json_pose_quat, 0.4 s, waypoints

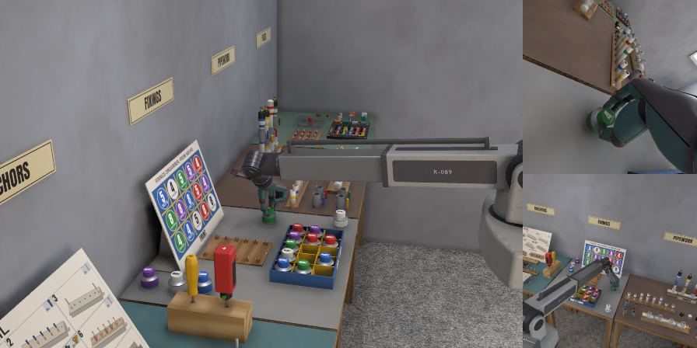R 763 -286 847, 0 0 -100, -36 -93 0, 29, tips 14 23 122, 24 67 123, 6 67 123, -9 31 78, -18 32 70. Base. Camera 428 1379 1639, 20 -91 -36, -98 -21 -1
{"arm": {"position": [0.763, -0.286, 0.847], "rotation": [0.001, 0.983, -0.185, -0.001], "gripper": 0.029, "thumb": [0.014, 0.023, 0.122], "index": [0.024, 0.067, 0.123], "middle": [0.006, 0.067, 0.123], "ring": [-0.009, 0.031, 0.078], "little": [-0.018, 0.032, 0.070]}, "base": [0.000, 0.000, 0.000]}

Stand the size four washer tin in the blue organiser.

{"arm": {"position": [0.763, -0.285, 0.849], "rotation": [0.000, 0.983, -0.182, -0.004], "gripper": 0.011, "thumb": [0.016, 0.034, 0.120], "index": [0.023, 0.064, 0.122], "middle": [0.006, 0.062, 0.121], "ring": [-0.009, 0.030, 0.072], "little": [-0.016, 0.031, 0.064]}}
